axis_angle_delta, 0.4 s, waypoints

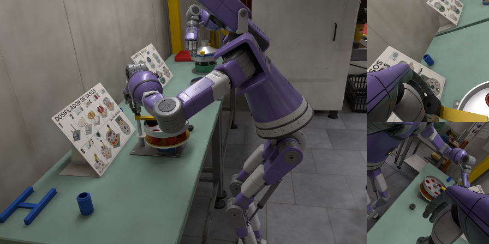R 330 -327 332, 0 0 -100, 0 100 0, 36, tips 15 21 124, 24 72 125, 6 72 125, -10 40 66. L 513 120 196, 1 0 -100, -69 72 0, 31, tips 15 -22 124, 24 -69 126, 6 -67 125, -10 -42 56. Base. Camera -14 1273 713, 24 -87 -43, -97 -23 -8

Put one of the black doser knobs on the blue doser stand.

right position: 0.0 0.0 0.0; gripper: 3.6; thumb: 0.0 0.0 0.0; ring: 0.0 0.0 0.0
left position: -0.1 0.0 -0.2; rotation: 0.01 0.00 -1.00 47.9; gripper: 1.6; thumb: 0.2 -1.5 -0.3; index: -0.1 0.9 -0.2; middle: 0.1 0.5 -0.2; ring: 0.0 -0.1 -0.1
